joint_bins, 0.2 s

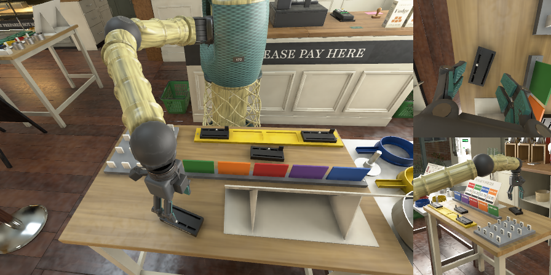R joints 107 29 60 59 -65 -80 -41, 971 -280 916, -1 0 -100, -91 42 1, 74. Torso joints 546. Base. Camera 1239 -171 1408, -72 -2 -69, 2 100 -6

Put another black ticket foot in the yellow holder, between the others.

122 129 127 128 126 135 128 168 128 128 128 128
